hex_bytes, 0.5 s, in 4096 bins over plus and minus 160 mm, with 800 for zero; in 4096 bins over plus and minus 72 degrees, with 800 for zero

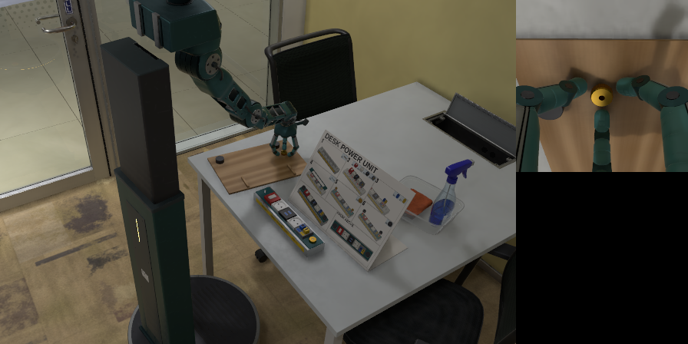R 139 1300 1790, 0 100 0, -10 0 -100, 37, tips 0 -27 152, 23 13 152, -24 14 153. Base. Camera 1323, 2 62 78, 100 -2 0

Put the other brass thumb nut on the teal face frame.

7FF803824800800800C9F8008367FF7D97E27FF8367E77F9800800800
